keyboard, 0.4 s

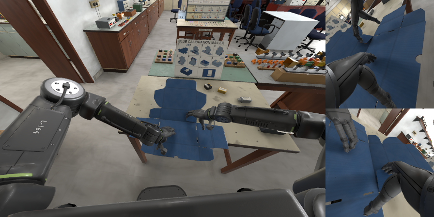R 189 546 348, -1 100 0, -67 0 75, 81, tips 13 -19 99, 18 97 100, 3 98 101, -10 98 98, -23 95 81. L 17 575 247, -5 100 -4, -71 -6 -70, 81, tips 12 28 93, 17 -105 95, 4 -103 96, -10 -106 92, -25 -102 74. Base. Head -4 50. Camera 591, 0 77 64, 100 0 0

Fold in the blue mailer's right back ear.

R> a31 s24 k1 e2 l1 L> a60 r41 w41 i1 e7 l1 thumb 0 -5 1 index 0 7 3 middle 0 2 0 ring 0 2 1 little 0 2 2
